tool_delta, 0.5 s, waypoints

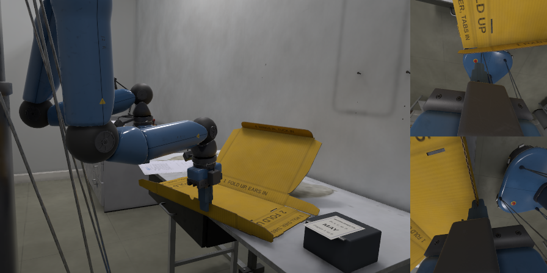R 17 334 835, 8 99 7, -69 11 -72, 2. L -196 249 1016, 6 100 2, 48 -1 -88, 0. Base. Camera 1087, 1 15 99, 100 -4 0

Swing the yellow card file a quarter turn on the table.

R455518498500503534498 L530425544501493500500 B500500500
